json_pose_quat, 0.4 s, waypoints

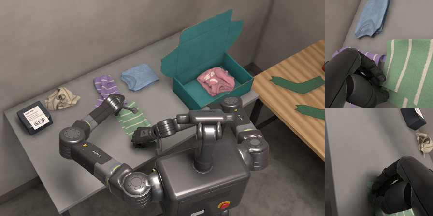R 377 101 16, 15 -3 -99, 45 89 4, 7, tips 14 34 125, 21 56 125, 4 55 126, -13 56 122, -28 58 109. L 607 146 16, 10 11 -99, -86 51 -3, 15, tips 14 -27 125, 21 -57 126, 4 -57 125, -13 -57 122, -28 -59 109. Base. Camera -519 369 1560, 56 -23 -80, -34 -94 3
{"right": {"position": [0.377, 0.101, 0.016], "rotation": [0.076, 0.230, 0.970, 0.001], "gripper": 0.007, "thumb": [0.014, 0.034, 0.125], "index": [0.021, 0.056, 0.125], "middle": [0.004, 0.055, 0.126], "ring": [-0.013, 0.056, 0.122], "little": [-0.028, 0.058, 0.109]}, "left": {"position": [0.607, 0.146, 0.016], "rotation": [0.070, -0.494, 0.866, 0.021], "gripper": 0.015, "thumb": [0.014, -0.027, 0.125], "index": [0.021, -0.057, 0.126], "middle": [0.004, -0.057, 0.125], "ring": [-0.013, -0.057, 0.122], "little": [-0.028, -0.059, 0.109]}, "base": [0.000, 0.000, 0.000]}

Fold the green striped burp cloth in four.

{"right": {"position": [0.377, 0.101, 0.012], "rotation": [0.076, 0.230, 0.970, 0.002], "gripper": 0.000, "thumb": [0.018, 0.056, 0.116], "index": [0.020, 0.044, 0.121], "middle": [0.005, 0.048, 0.122], "ring": [-0.013, 0.050, 0.121], "little": [-0.028, 0.052, 0.109]}, "left": {"position": [0.607, 0.146, 0.013], "rotation": [0.070, -0.494, 0.866, 0.019], "gripper": 0.000, "thumb": [0.016, -0.048, 0.119], "index": [0.020, -0.048, 0.122], "middle": [0.004, -0.052, 0.123], "ring": [-0.013, -0.052, 0.122], "little": [-0.027, -0.054, 0.109]}}
